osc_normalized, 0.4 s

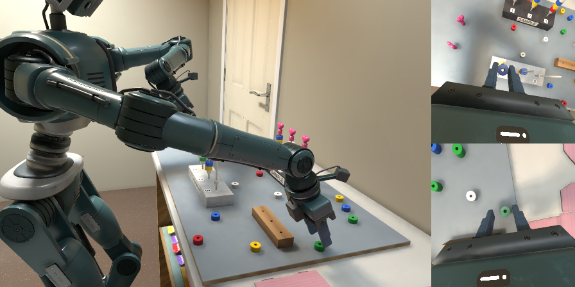R 661 -316 49, 41 9 -91, 22 -98 0, 40. L 393 75 200, 55 14 -82, 23 -97 -1, 22. Base. Camera 367 -906 460, 8 95 -31, 100 -8 2

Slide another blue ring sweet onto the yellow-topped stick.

[0.013, -0.010, -0.025, 0.000, 0.000, 0.000, 0.28, -0.010, -0.017, -0.019, 0.000, 0.000, 0.000, 0.65, 0.000, 0.000, 0.000]
